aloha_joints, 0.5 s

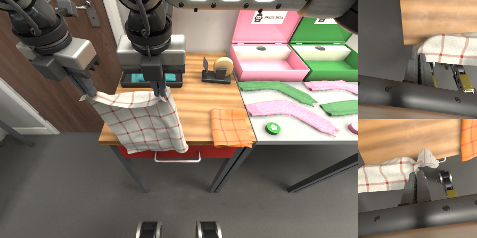R joints 103 8 -89 98 -86 91 90, 392 44 1004, 15 0 -99, 0 -100 0, 3. L joints 96 56 -82 122 -88 96 50, 392 208 1003, 14 0 -99, -25 -97 -4, 3. Torso joints 384. Base. Head 0 52. Camera 115 0 1250, 62 0 -79, 0 -100 0
[1.679, 0.984, -1.432, 2.124, -1.533, 1.678, 0.881, 0.02, 1.790, 0.137, -1.559, 1.703, -1.502, 1.584, 1.566, 0.02, 0.384, 0.000, 0.000, 0.000, 0.000, 0.908]

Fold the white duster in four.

[1.649, 0.915, -1.489, 1.953, -1.628, 1.601, 0.776, 0.04, 1.747, 0.113, -1.606, 1.531, -1.573, 1.538, 1.417, 0.00, 0.384, 0.000, 0.000, 0.000, 0.000, 0.908]
